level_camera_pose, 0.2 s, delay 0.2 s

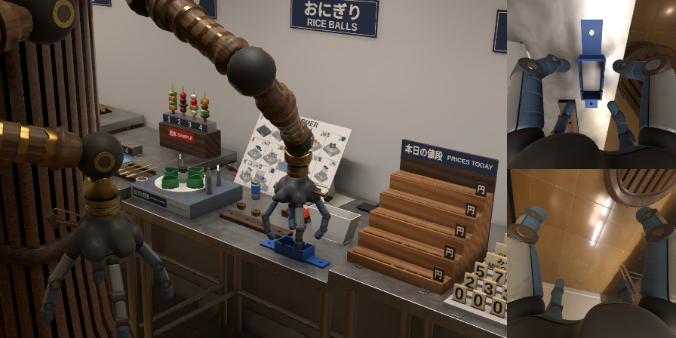R -261 643 1113, 0 100 0, 92 0 39, 195, tips 0 -110 179, 109 0 179, 0 109 179, -109 0 179. L 124 817 1804, -1 100 0, 7 0 -100, 110, tips 0 65 179, 65 0 179, 0 -65 179, -65 0 179. Base. Camera 883, 0 33 95, 100 -1 0
R435661528500600500592500539195t500500500i500500500m500500500r500500500 L531704701499600500507500400110t500500500i500500500m500500500r500500500 B500500500

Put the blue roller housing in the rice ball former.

L531705701499600500507500400111
